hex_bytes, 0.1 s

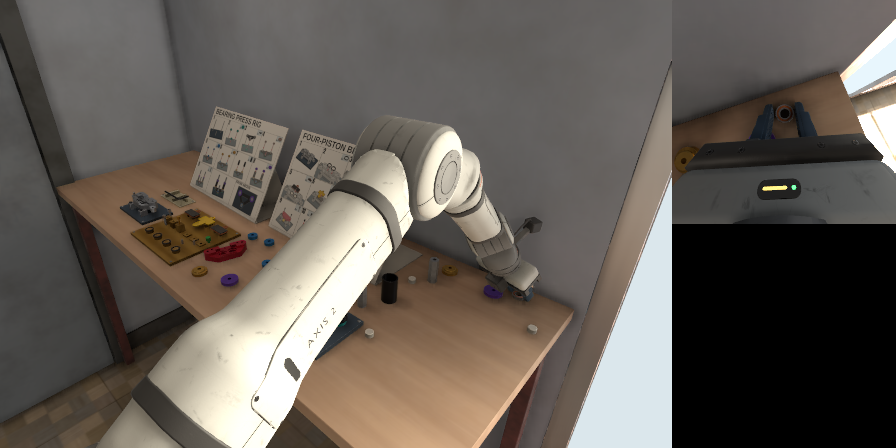R 383 554 729, 52 80 31, 52 0 -85, 30. Base. Camera 571, -1 47 88, 100 1 0

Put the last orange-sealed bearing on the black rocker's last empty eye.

800800800800800800FFF800800800
